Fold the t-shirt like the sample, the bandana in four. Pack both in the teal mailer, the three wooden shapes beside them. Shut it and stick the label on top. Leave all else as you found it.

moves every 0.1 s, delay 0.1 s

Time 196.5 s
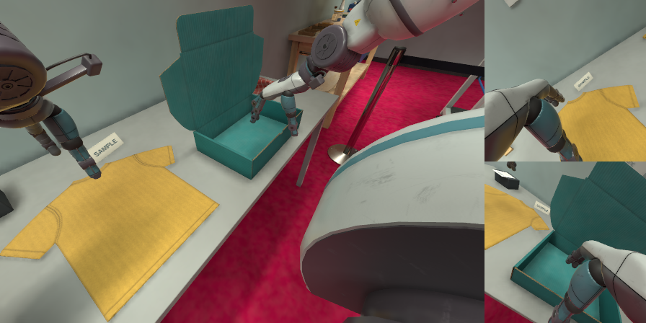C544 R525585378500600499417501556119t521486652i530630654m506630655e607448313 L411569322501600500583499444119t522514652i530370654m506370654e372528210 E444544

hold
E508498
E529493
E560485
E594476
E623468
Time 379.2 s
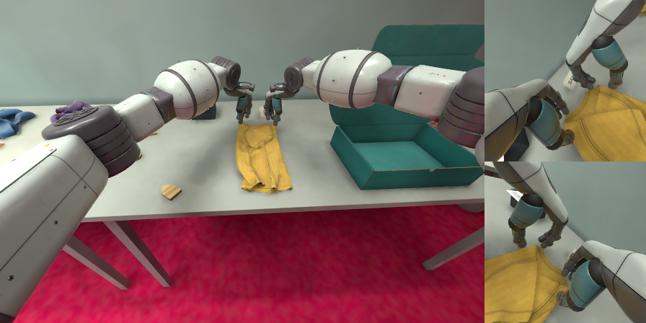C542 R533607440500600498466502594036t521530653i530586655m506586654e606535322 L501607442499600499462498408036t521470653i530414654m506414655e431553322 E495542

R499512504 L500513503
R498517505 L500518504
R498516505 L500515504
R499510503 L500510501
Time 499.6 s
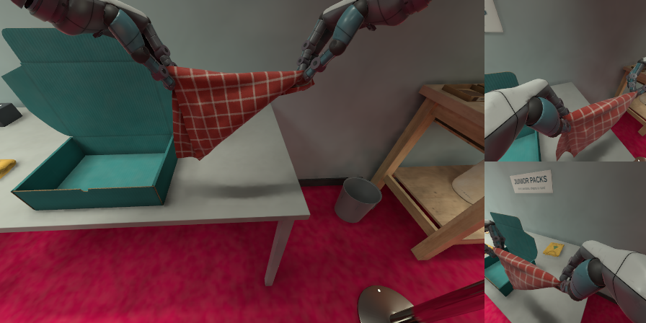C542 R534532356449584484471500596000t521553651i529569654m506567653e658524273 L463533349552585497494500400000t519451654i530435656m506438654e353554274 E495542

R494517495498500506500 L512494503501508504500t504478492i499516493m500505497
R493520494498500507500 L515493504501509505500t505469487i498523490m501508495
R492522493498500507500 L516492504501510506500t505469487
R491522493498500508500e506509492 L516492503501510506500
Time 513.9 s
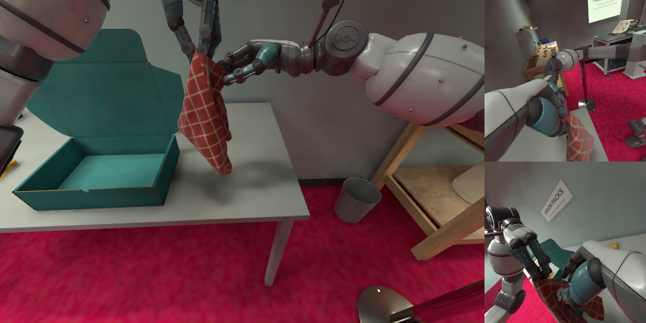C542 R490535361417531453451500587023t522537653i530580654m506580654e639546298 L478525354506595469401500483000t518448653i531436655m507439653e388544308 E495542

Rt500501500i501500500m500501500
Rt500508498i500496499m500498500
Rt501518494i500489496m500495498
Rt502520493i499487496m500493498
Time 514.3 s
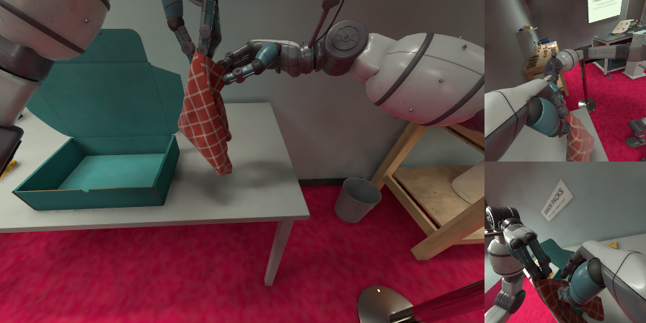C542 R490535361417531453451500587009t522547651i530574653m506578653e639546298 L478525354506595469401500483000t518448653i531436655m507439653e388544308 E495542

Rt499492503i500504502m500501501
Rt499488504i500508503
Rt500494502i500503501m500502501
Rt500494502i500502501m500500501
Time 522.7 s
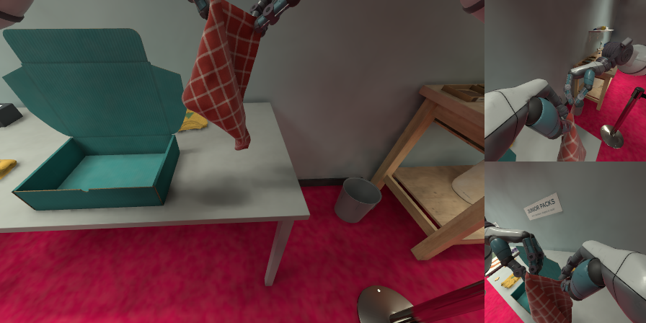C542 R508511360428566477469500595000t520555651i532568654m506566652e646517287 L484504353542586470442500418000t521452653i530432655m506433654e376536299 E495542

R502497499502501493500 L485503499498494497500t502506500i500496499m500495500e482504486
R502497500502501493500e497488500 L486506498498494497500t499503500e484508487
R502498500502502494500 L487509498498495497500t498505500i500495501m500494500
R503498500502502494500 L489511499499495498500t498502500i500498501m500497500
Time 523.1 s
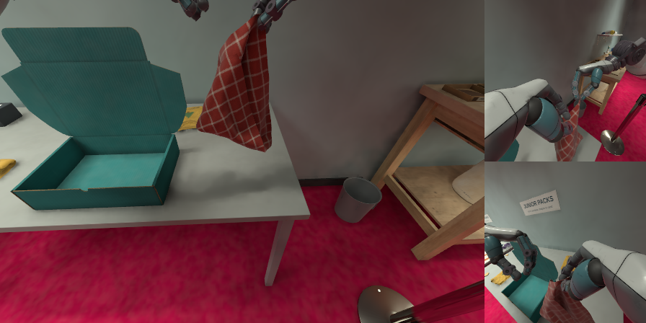C542 R510509360434572480471500596000t520555651i532568654m506566652e645513287 L479504352548583472449500414008t523457653i530428653m506429654e370537295 E495542

R502499499501501494500 L491513499499496498500t499505500i500496501m500494500
R502498500501501495500 L492513500499496498500t500501500i500499500m500498500
R501498500501501496500 L492514500499496498500t500504500i500495500m500495500
R501499500501501496500 L493514499499497498500t500501500i500498500m500499500
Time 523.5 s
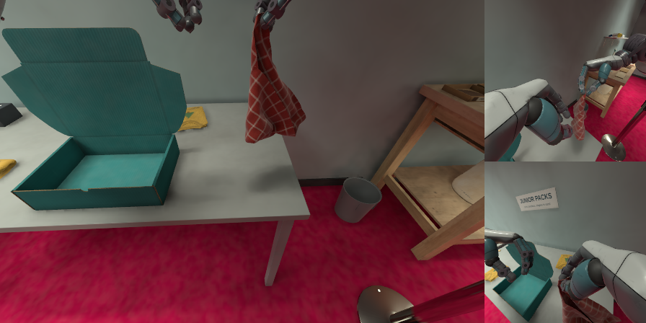C542 R511509360439578483473500596000t520555651i532568654m506566652e644509288 L474510352553581474455501410016t521461653i530424654m506424654e364543289 E495542

R501499500501501496500 L493514499499497498500t500505500i500495500m500496500
R501499500501501496500 L495514499499497498500t500507500i500494500m500493500
R501499500501500497500 L496511500499497499500t500510500i500491500m500490500
R501499500501500498500 L497508500499498499500
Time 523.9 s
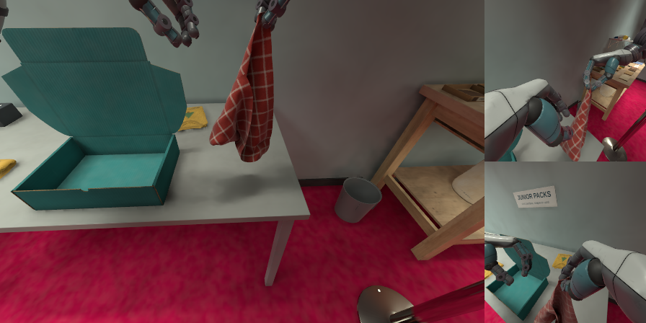C542 R511509360443581485474500597000t520556651i532568654m506566652e643508288 L472515352556579476459501409025t521465653i530419654m506419654e362546286 E495542

hold
L500501500
hold
hold
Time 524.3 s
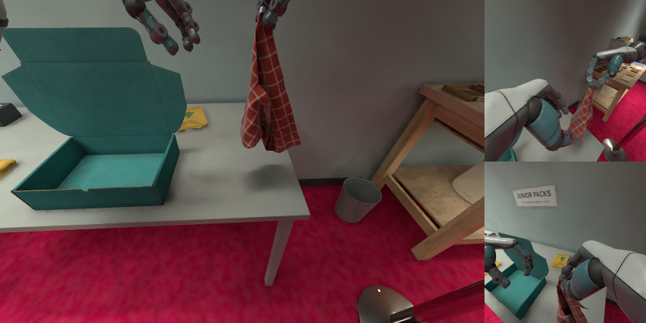C542 R512509360444582485474500597000t520556651i532568654m506566652e643507288 L471517351557579476461500408039t521472653i530412654m506412654e360548285 E495542

hold
hold
hold
hold
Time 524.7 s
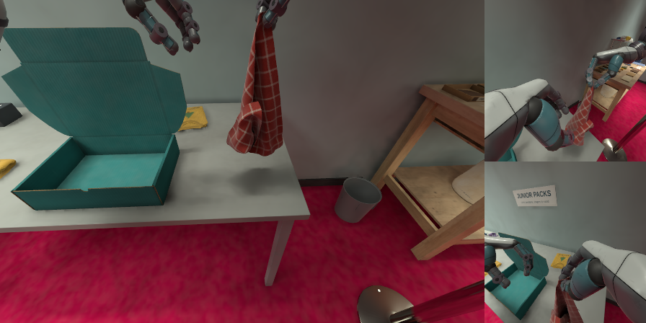C542 R512509360444582485474500597000t520556651i532568654m506566652e643507288 L471517351557579476461500408040t521472653i530412654m506412654e360548285 E495542

hold
hold
hold
hold
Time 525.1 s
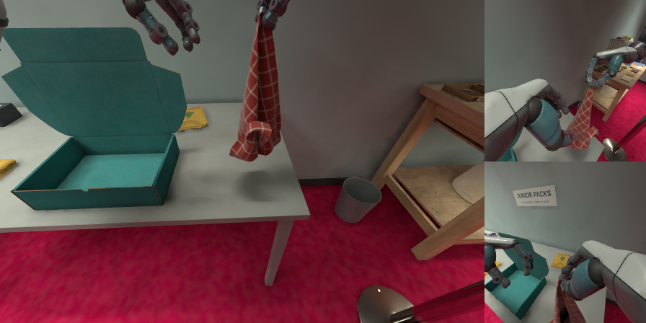C542 R512509360444582485474500597000t520556651i532568654m506566652e643507288 L471517351557579476461500408040t521472653i530412654m506412654e360548285 E495542

hold
hold
hold
hold
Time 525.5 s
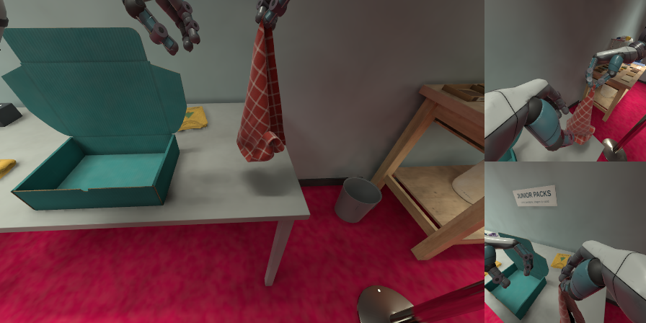C542 R512509360444582485474500597000t520556651i532568654m506566652e643507288 L471517351557579476461500408040t521472653i530412654m506412654e360548285 E495542

hold
hold
hold
hold
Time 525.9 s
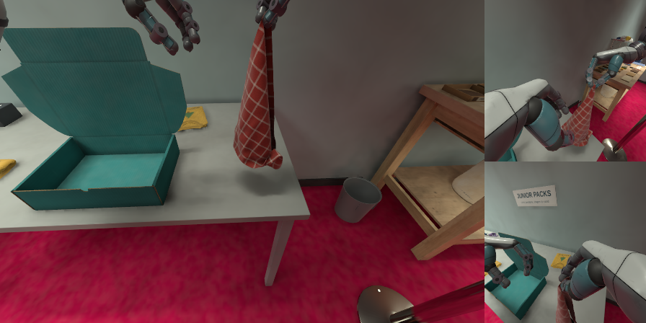C542 R512509360444582485474500597000t520556651i532568654m506566652e643507288 L471517351557579476461500408040t521472653i530412654m506412654e360548285 E495542

hold
hold
hold
hold
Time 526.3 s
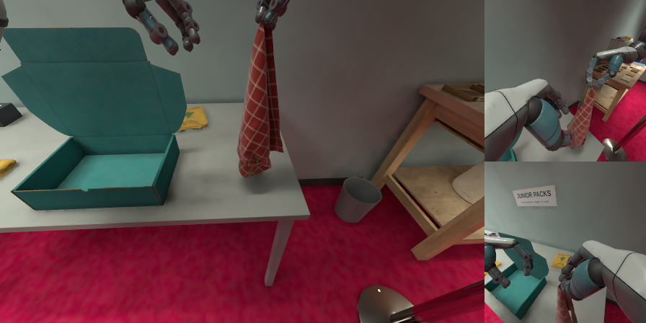C542 R512509360444582485474500597000t520556651i532568654m506566652e643507288 L471517351557579476461500408040t521472653i530412654m506412654e360548285 E495542

hold
hold
hold
hold
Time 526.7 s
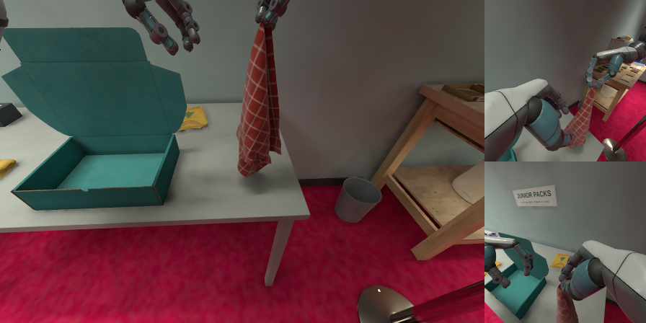C542 R512509360444582485474500597000t520556651i532568654m506566652e643507288 L471517351557579476461500408040t521472653i530412654m506412654e360548285 E495542

hold
hold
hold
hold
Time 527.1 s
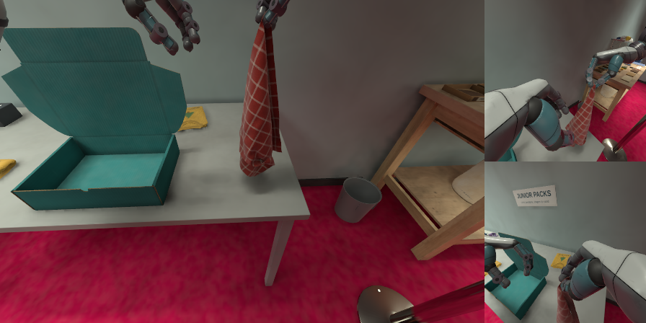C542 R512509360444582485474500597000t520556651i532568654m506566652e643507288 L471517351557579476461500408040t521472653i530412654m506412654e360548285 E495542

hold
hold
hold
hold
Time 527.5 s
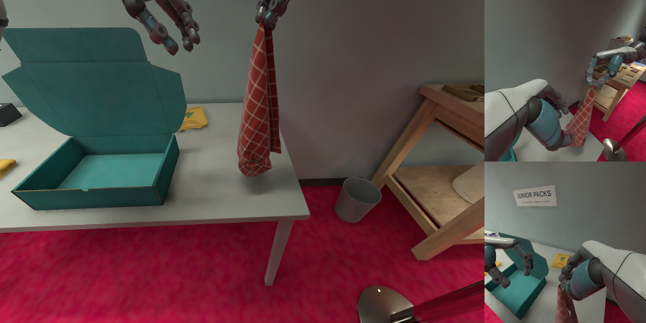C542 R512509360444582485474500597000t520556651i532568654m506566652e643507288 L471517351557579476461500408040t521472653i530412654m506412654e360548285 E495542

hold
hold
hold
hold
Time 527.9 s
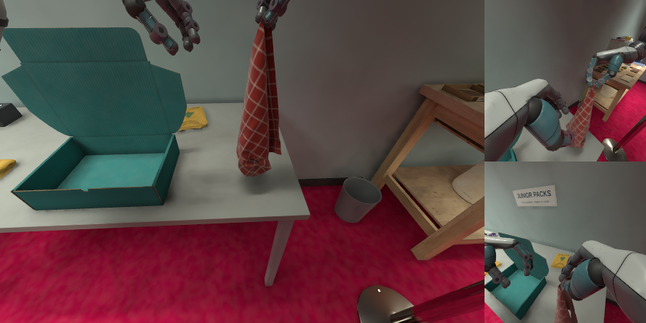C542 R512509360444582485474500597000t520556651i532568654m506566652e643507288 L471517351557579476461500408040t521472653i530412654m506412654e360548285 E495542

hold
hold
hold
hold
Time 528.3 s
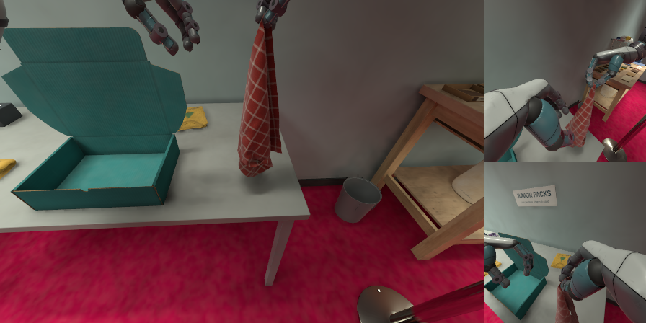C542 R512509360444582485474500597000t520556651i532568654m506566652e643507288 L471517351557579476461500408040t521472653i530412654m506412654e360548285 E495542

hold
hold
hold
hold
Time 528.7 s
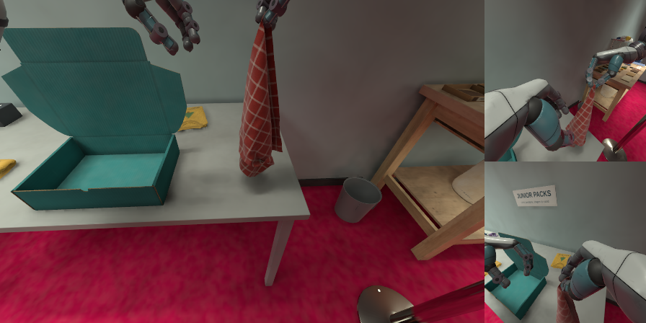C542 R512509360444582485474500597000t520556651i532568654m506566652e643507288 L471517351557579476461500408040t521472653i530412654m506412654e360548285 E495542

hold
R500499501500497499500 L499505500500499499500
R501498501500494499500 L499511500499497497500
R500498503501491500500 L499518500498495494500
R500498503501488500500 L499521499498495493500m500501500
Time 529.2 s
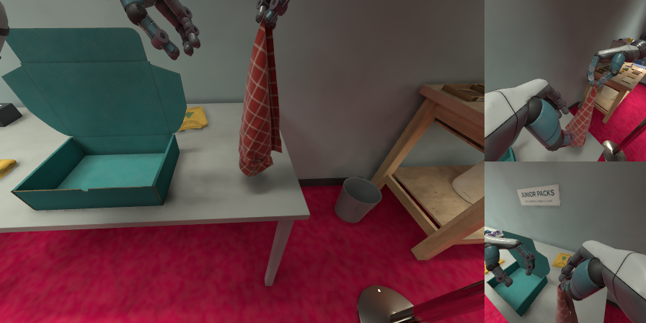C542 R512508361446582482467499595000t520556651i532568654m506566652e642508289 L471521352561576477464501407040t521472653i530412654m506412654e358551282 E495542

R500498503500487499500 L499523499498494492500
R500497504500487499500e493502509 L500522500498494492500t500499500e488517480
R500496504501487500500 L500522500499494492500
R501497503501487500500 L500521499499494493500
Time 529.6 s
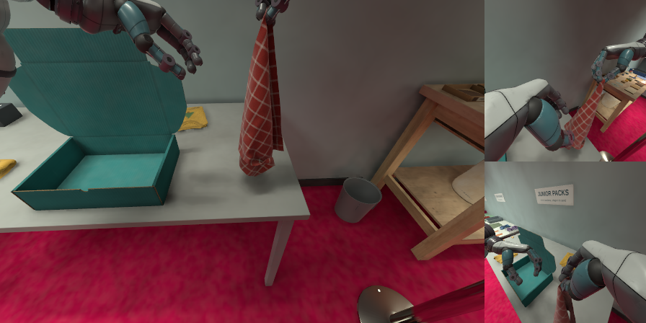C542 R512507362451583473450499587000t520556650i532568654m506566652e639510293 L472530352571568481472502404039t521472653i530412654m506413654e354559274 E495542

R501498503500487499500 L500522499498493493500
R500497504500487499500 L501521499498494492500i500501500
R500497504500487500500t504519492 L500521500498494492500
R500497503501487500500 L501521499498494492500
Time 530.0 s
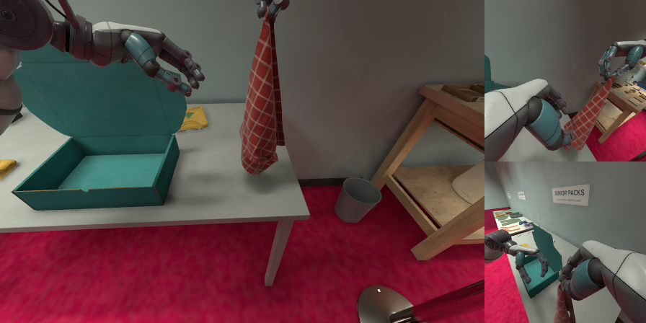C542 R513506363457583465435499576000t520556650i532568654m506566653e635512298 L472538351579560486481502402038t521471653i530413654m506413654e351566266 E495542

R501497503501487499500 L501520499498493492500
R500497503501487499500e486499512 L502520499498494492500t500499500i500501500m500501500
R499497503500487499500 L502519500499494492500t500497500
R499498503500487499500 L502519500499494493500t500499500
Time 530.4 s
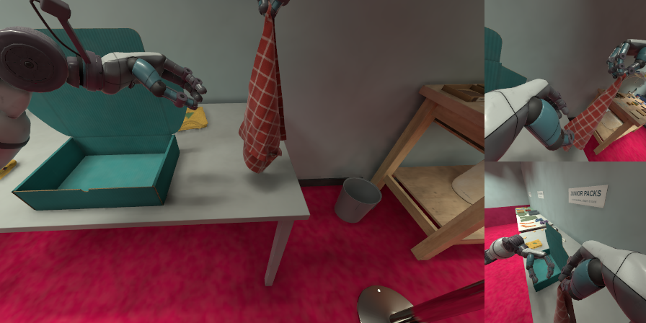C542 R513505364465584459422498563000t520557650i532568654m506567653e629512303 L473546352586550492491501400036t521470653i530414654m506413654e348572259 E495542

R500497503500487499500 L501519499499494492500t500498500i500501500
R500497503500487500500 L502519499500495491500t500501500
R500496503501487500500 L503519500500495491500e497513484
R500497503501487499500i498483493m501494497 L504518500500495492500t499500500m500501500
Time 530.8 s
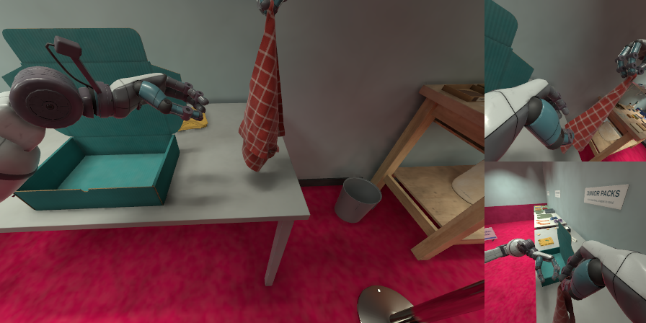C542 R513504365474585454412498547000t520557650i532568654m506567653e622513309 L474553352592540499499501400035t522470653i530415654m506414654e347578253 E495542

R500497503500487499500e481496512 L504518500501495492500t500499500
R499498503500487499500 L504518500501495491500t500499500
R499497503501487499500 L505517500500495491500t500497500i500501500
R500498503501487499500m500493497 L506517500500495491500t500499500m500501500
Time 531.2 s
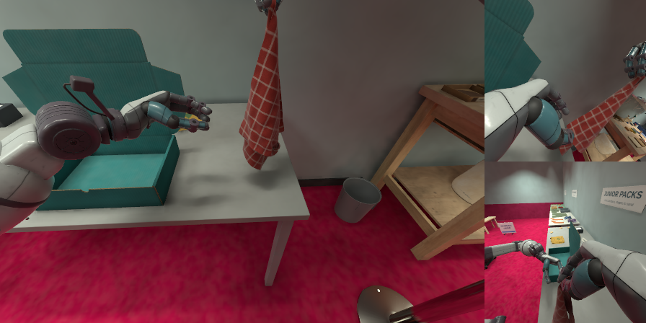C542 R514503366483586451405498530000t520557650i532568654m506567653e615512314 L476560352596529506506501400034t521469653i530415654m506415654e348586247 E495542

R500497503501487499500 L506517500501495491500t500497500i500501500
R500497503500487499500 L506517500501495491500t500501500
R499496502500486499500e477491509 L507516501500495491500
R499497502501487499500i497484493e478492509 L507515501500496491500
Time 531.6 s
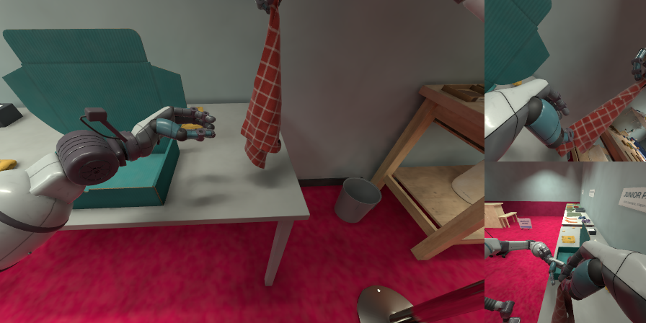C542 R514501367493586450401499512000t520557650i532567654m506567653e606510318 L479566352598517513513501401032t521468653i530416654m506415654e353598243 E495542

R500498502501490499500 L506512500501496493500
R500498501500493499500 L504508500501497495500
R500499500500496499500 L503505500
R500499500
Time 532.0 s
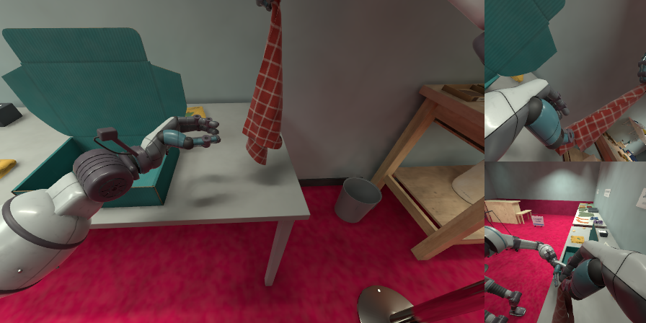C542 R514501367499586450400500501000t519557650i531568654m505567654e600509320 L481570353598509517517500401033t521468653i530416654m506415654e358608240 E495542

hold
hold
hold
hold
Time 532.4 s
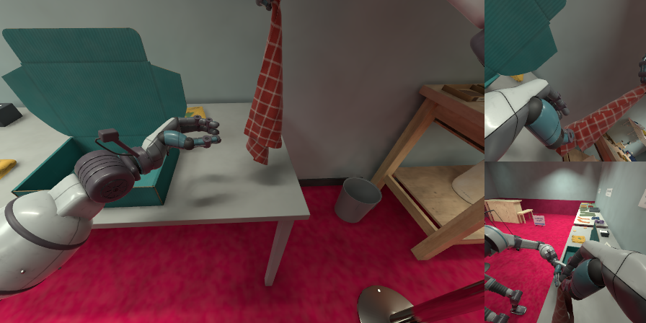C542 R514501367500587450400500500000t519557650i531568654m505567654e600509320 L481570353598509517517500401033t521468653i530416654m506415654e359608240 E495542

hold
hold
hold
hold
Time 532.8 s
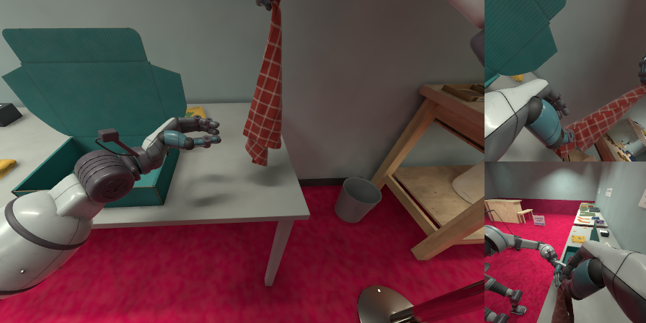C542 R514501367500587450400500500000t519557650i531568654m505567654e600509320 L481570353598509517517500401033t521468653i530416654m506415654e359608240 E495542

hold
hold
hold
hold
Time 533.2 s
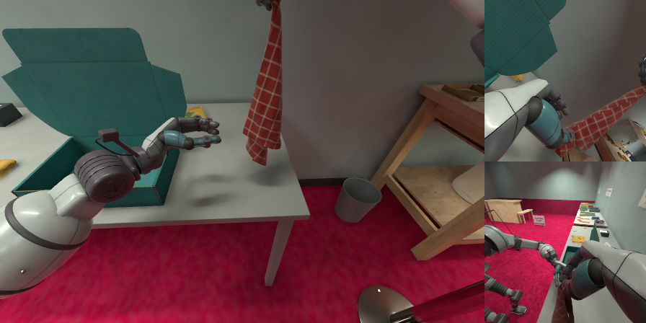C542 R514501367500587450400500500000t519557650i531568654m505567654e600509320 L481570353598509517517500401033t521468653i530416654m506415654e359608240 E495542

hold
hold
hold
hold
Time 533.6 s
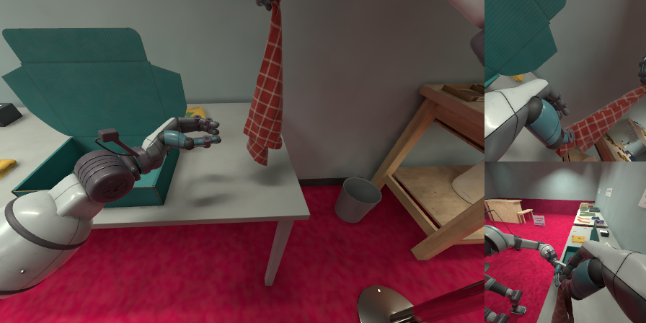C542 R514501367500587450400500500000t519557650i531568654m505567654e600509320 L481570353598509517517500401033t521468653i530416654m506415654e359608240 E495542

hold
hold
hold
hold
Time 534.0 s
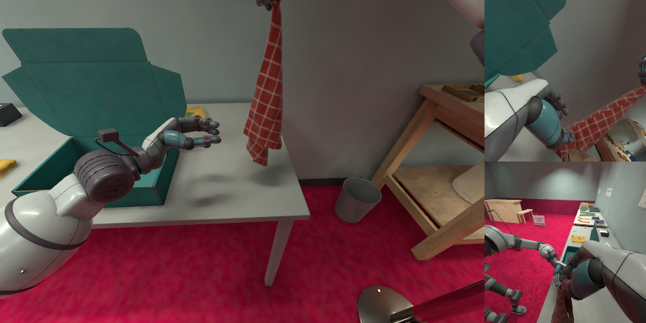C542 R514501367500587450400500500000t519557650i531568654m505567654e600509320 L481570353598509517517500401033t521468653i530416654m506415654e359608240 E495542

hold
hold
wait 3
L504502502500504500500t500499500m500499500
L507505506500508499500m500501500
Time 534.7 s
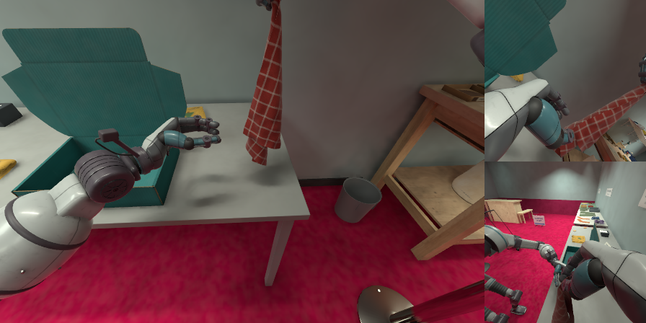C542 R514501367500587450400500500000t519557650i531568654m505567654e600509320 L481570353598509516516500401033t521468653i530416654m506415654e358606241 E495542

L511506509500511499500t500497500i500501500m500500501
L514506509500512499500t500499500
L516505508500512500500t500498500
L518504507499511500500t500501500m500502500
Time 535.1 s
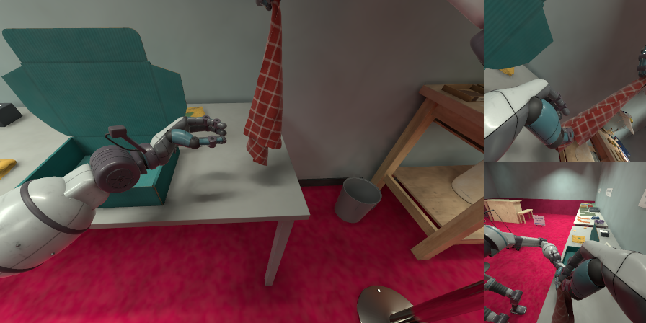C542 R514501367500587450400500500000t519557650i531568654m505567654e600509320 L486572355600507501501500400030t521466653i530417654m506415655e353592251 E495542

L520503505499510500500t500501500i500501500e508493523
L521501503500508500500t500499500e513505519
L521500501e512504517
L521500499t500495499i500502499m500502499e509499515
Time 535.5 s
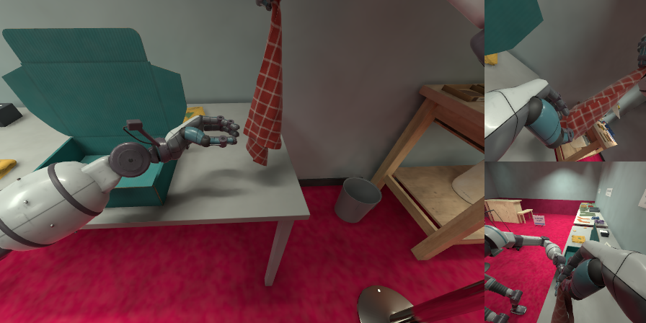C542 R514501367500587450400500500000t519557650i531568654m505567654e600509320 L495573356599507488488500401029t521466653i530418654m506417655e357592260 E495542

L518500499500500500500t500499500i500501500m500501500e505495512
L513499499t500498500i500501500m500502500e504496509
L507500499t500495499i500503500m500502500e502498505
Lt500501500i500500501m500501500
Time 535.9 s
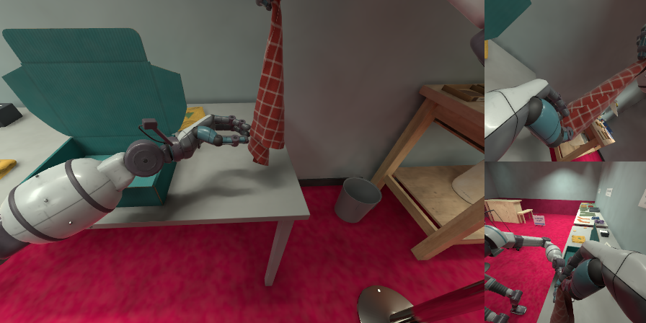C542 R514501367500587450400500500000t519557650i531568654m505567654e600509320 L501573356599507488488500401025t521464653i530419654m506419655e359590263 E495542

L500500500m500499500
Li500499500m500499500
hold
hold
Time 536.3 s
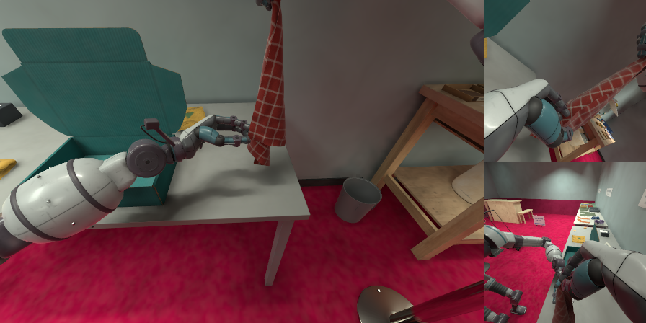C542 R514501367500587450400500500000t519557650i531568654m505567654e600509320 L502573356599507488488500401025t521465653i530419655m506419655e359590263 E495542

hold
hold
hold
hold
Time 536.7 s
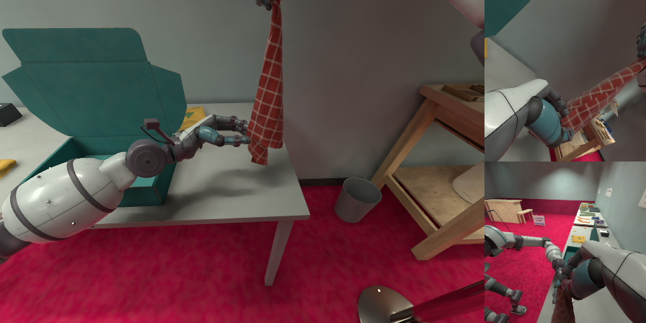C542 R514501367500587450400500500000t519557650i531568654m505567654e600509320 L502573356599507488488500401026t521465653i530419654m506419655e359590263 E495542

hold
hold
hold
hold
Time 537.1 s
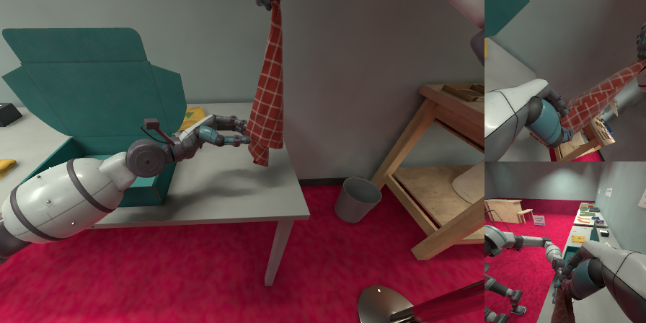C542 R514501367500587450400500500000t519557650i531568654m505567654e600509320 L502573356599507488488500401026t521465653i530419654m506419655e359590263 E495542

hold
hold
hold
hold
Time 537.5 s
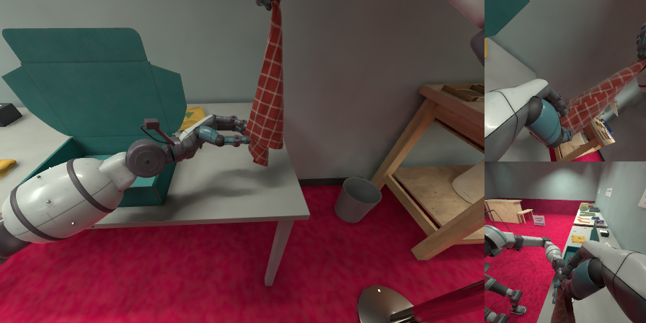C542 R514501367500587450400500500000t519557650i531568654m505567654e600509320 L502573356599507488488500401026t521465653i530419654m506419655e359590263 E495542

hold
hold
hold
hold
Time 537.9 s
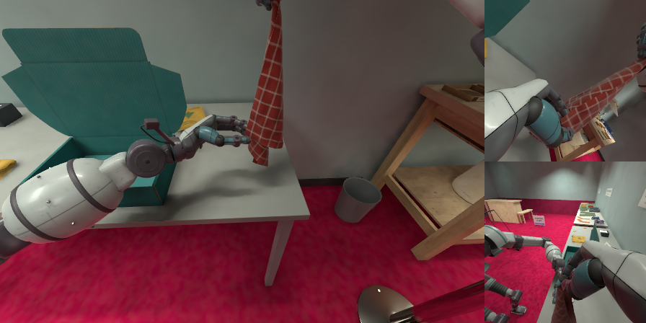C542 R514501367500587450400500500000t519557650i531568654m505567654e600509320 L502573356599507488488500401026t521465653i530419654m506419655e359590263 E495542

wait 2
L503500500
L506500499t500499500m500502500
L507500500m500501500
L506500501t501493499i500504499m500502499
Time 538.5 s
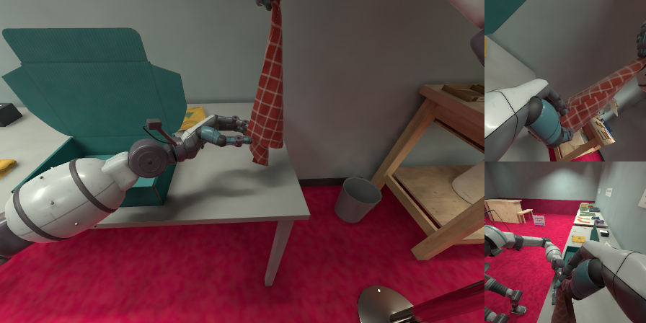C542 R514501367500587450400500500000t519557650i531568654m505567654e600509320 L503573356599507488488500401024t521464653i530419654m506420654e360591265 E495542

Lt500498500i500502500m500502500
L502500502t500497500i500503500m500505500
L500500503t499498501i500502501
L500500504i500503500m500505500
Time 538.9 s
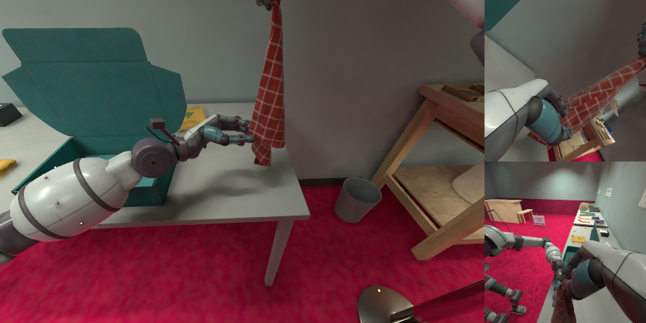C542 R514501367500587450400500500000t519557650i531568654m505567654e600509320 L505573356599507488488500401017t522461653i530422654m506424654e361591266 E495542

L500500504t500497500i500504500m500505500
L501500504t500495500i500505500m500505500
L501500503t500495500m500505500
L500500503t500496500i500504500m500505500
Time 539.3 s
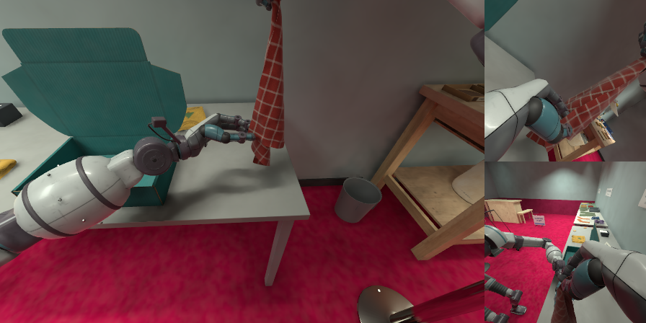C542 R514501367500587450400500500000t519557650i531568654m505567654e600509320 L505573358599507488488500401007t521456653i530427655m506430654e362591266 E495542

Lt500495500i500505500m500505500
Lt500495500i500505500m500505500
Lt500495500i500505500m500505500
Lt500495500i500505500m500505500
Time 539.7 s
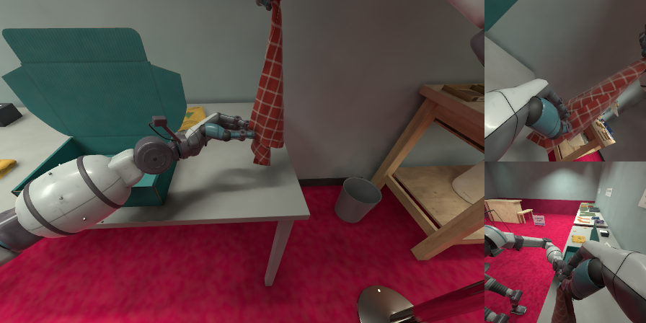C542 R514501367500587450400500500000t519557650i531568654m505567654e600509320 L505573358599507488488500401000t521451654i530432655m506436655e362591267 E495542

Lt500494500i500506500
Lt500493499i500507499
Lt501486496i500509497m500505498
Lt502475490i499517493m501509495
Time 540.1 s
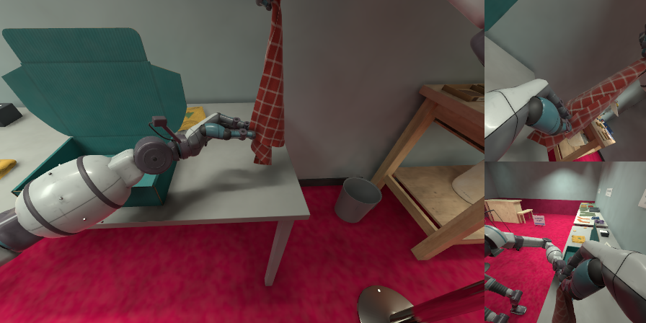C542 R514501367500587450400500500000t519557650i531568654m505567654e600509320 L505573358599507488488500401000t521451655i530434656m506438655e362591267 E495542

Lt504466486i498523490m501511494
hold
hold
Li495519491
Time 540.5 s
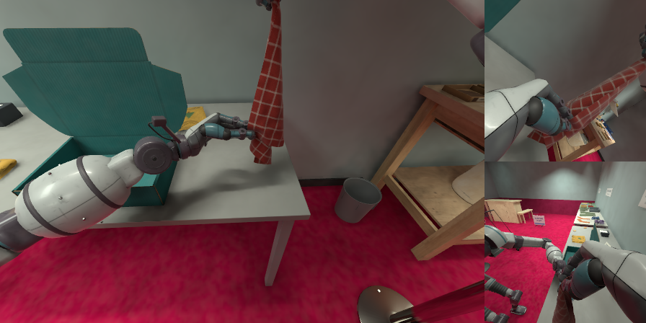C542 R514501367500587450400500500000t519557650i531568654m505567654e600509320 L505573358599507488488500401000t521449654i535437655m506439655e362591267 E495542

L497499498
L491497495
L485494492500501502500
L481489493501501504500
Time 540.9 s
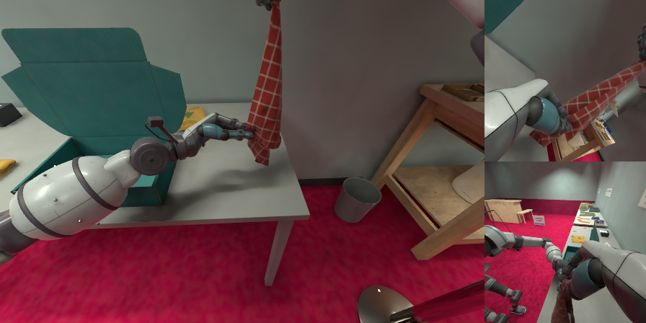C542 R514501367500587450400500500000t519557650i531568654m505567654e600509320 L502571357599507488488500401000t517449654i525434655m506438655e359590264 E495542

L480488493501500508500i504523491e481475492
L482485494501500510500e482471495
L481481496502500512500e485470497
L484481497501501512500e488473499
